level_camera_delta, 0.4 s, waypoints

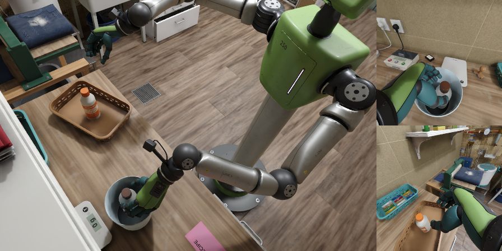R -273 649 705, -33 78 -53, -85 0 53, 49, tips 15 15 125, 21 78 126, 4 79 126, -12 79 122, -27 81 110. L -103 751 233, -60 79 17, 27 0 96, 51, tips 15 -12 125, 21 -78 126, 4 -78 125, -12 -75 122, -28 -77 110. Camera 913, 8 83 55, 100 -10 0

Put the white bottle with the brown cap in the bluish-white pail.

R500500500500500500501t500500500i500500500m500500500r500499500l500500500 L537431489500500500498t499497500i500500500m500500500r500496500l501496499
